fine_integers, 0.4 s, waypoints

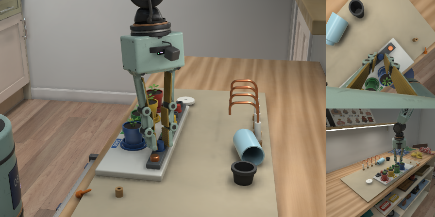R 512 -254 932, 4 -13 -99, -95 -32 0, 28. Base. Camera 347 -1257 1412, 16 91 -37, 98 -17 -1
51184,-25401,93231,24774,-17852,1755,2839,0,0,0

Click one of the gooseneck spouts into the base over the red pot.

51279,-25422,94176,24797,-17860,1736,2949,-12,-9,-2
